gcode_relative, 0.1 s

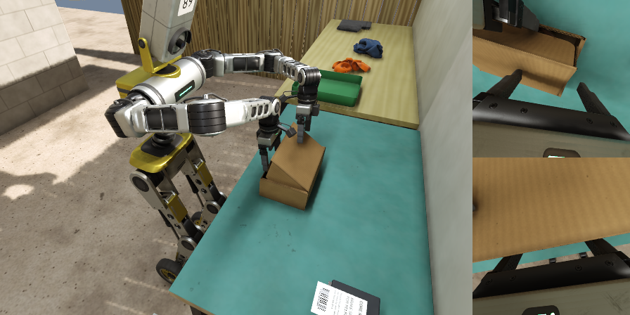R 426 38 96, 14 0 -99, -1 -100 0, 110. L 505 160 147, 11 -18 -98, 0 98 -19, 110. Base. Camera 640 -700 745, -33 69 -65, 90 43 -1

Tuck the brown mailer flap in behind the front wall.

T1 G91 G1 X-2.8 Y0.3 Z2.9 A0.0 B-1.1 C0.0 S110.0
T2 G91 G1 X-3.2 Y-0.3 Z-6.3 A0.0 B0.0 C0.0 S110.0
